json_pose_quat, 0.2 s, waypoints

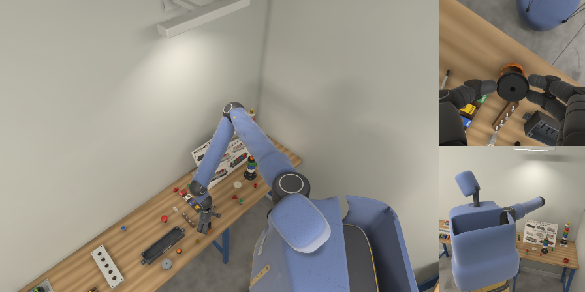R 452 -353 870, 1 0 -100, 14 99 0, 49, tips 0 -36 162, 15 35 163, -15 36 164. Base. Camera 220 346 2386, 14 -65 -75, -98 -19 -1
{"arm": {"position": [0.452, -0.353, 0.870], "rotation": [0.005, 0.071, 0.997, 0.001], "gripper": 0.049, "thumb": [0.000, -0.036, 0.162], "index": [0.015, 0.035, 0.163], "middle": [-0.015, 0.036, 0.164]}, "base": [0.000, 0.000, 0.000]}

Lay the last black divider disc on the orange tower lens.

{"arm": {"position": [0.452, -0.352, 0.867], "rotation": [0.004, 0.071, 0.997, 0.003], "gripper": 0.045, "thumb": [0.000, -0.034, 0.162], "index": [0.015, 0.033, 0.162], "middle": [-0.015, 0.034, 0.163]}}
